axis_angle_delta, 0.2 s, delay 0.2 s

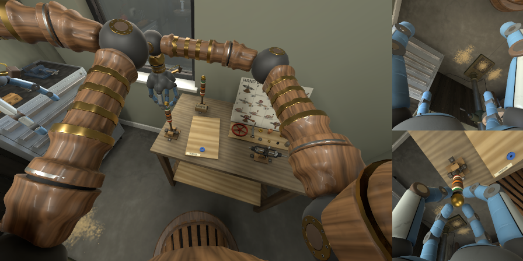R 694 91 273, 0 0 -100, -99 17 0, 36, tips 0 -27 179, 27 0 179, -1 28 179, -27 0 179. L 490 533 427, 5 1 -100, -56 -83 -4, 195, tips 0 110 179, 110 0 179, 0 -110 179, -110 0 179. Camera 113 -7 761, 61 -7 -79, -10 -99 0

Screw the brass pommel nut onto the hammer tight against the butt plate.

right position: 0.0 0.0 -0.1; rotation: 0.00 0.00 1.00 42.6; gripper: 3.6; thumb: 0.0 0.0 0.0; index: 0.0 0.0 0.0; middle: 0.0 0.0 0.0; ring: 0.0 0.0 0.0
left rotation: 0.68 -0.73 0.04 0.1
